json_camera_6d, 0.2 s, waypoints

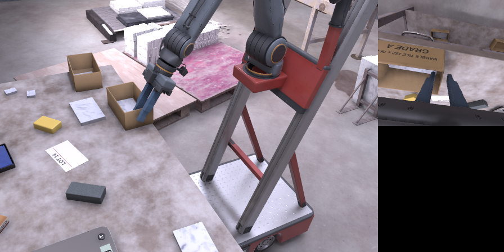R -170 -38 1154, -51 81 29, 50 55 -67, 32. Camera 729, 6 -80 -60
{"arm": {"position": [-0.170, -0.038, 1.154], "rotation": [0.705, 0.200, 0.681, 0.496, 0.546, -0.675], "gripper": 0.032}}

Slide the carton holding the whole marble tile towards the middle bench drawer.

{"arm": {"position": [-0.170, -0.038, 1.154], "rotation": [0.705, 0.198, 0.681, 0.496, 0.550, -0.673], "gripper": 0.010}}
